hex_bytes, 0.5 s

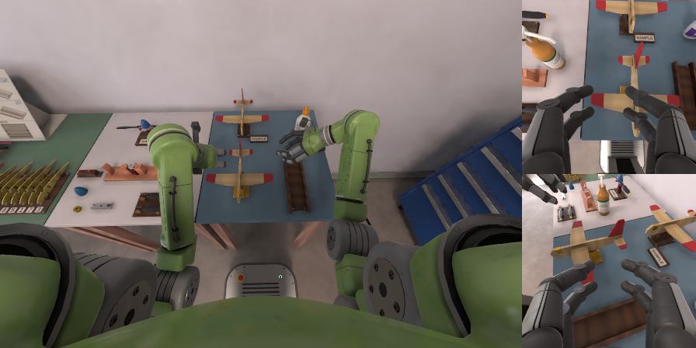R 84 509 421, -74 64 19, 26 0 97, 36, tips 18 -27 147, 18 26 147, -18 26 146, -18 -26 147. L -170 483 356, 0 85 52, 100 -1 1, 45, tips 18 30 146, 18 -30 147, -18 -30 146, -18 31 146. Base. Camera 714, 0 85 53, 100 0 0

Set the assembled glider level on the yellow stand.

done
